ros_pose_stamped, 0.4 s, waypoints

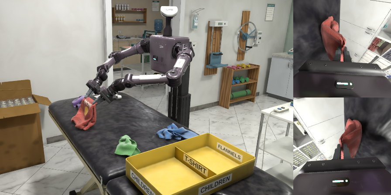R 682 -132 994, 76 27 -60, -63 6 -77, 7. L 697 15 994, 69 -40 -60, 63 -6 77, 8. Base. Camera 1451 1521 1576, -59 -75 -31, -79 62 2
right_pose: {position: {x: 0.6820, y: -0.1325, z: 0.9938}, orientation: {x: -0.654, y: 0.608, z: -0.206, w: 0.400}}
right_gripper: {position: 0.0070}
left_pose: {position: {x: 0.6965, y: 0.0153, z: 0.9938}, orientation: {x: 0.708, y: 0.546, z: 0.169, w: 0.415}}
left_gripper: {position: 0.0075}
base: {forward: 0.0000, left: 0.0000, turn_left: 0.000}

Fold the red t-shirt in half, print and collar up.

right_pose: {position: {x: 0.6348, y: -0.1272, z: 0.9576}, orientation: {x: -0.655, y: 0.615, z: -0.195, w: 0.394}}
right_gripper: {position: 0.0057}
left_pose: {position: {x: 0.6485, y: 0.0208, z: 0.9581}, orientation: {x: 0.713, y: 0.548, z: 0.160, w: 0.407}}
left_gripper: {position: 0.0057}
base: {forward: -0.0001, left: 0.0000, turn_left: 0.000}
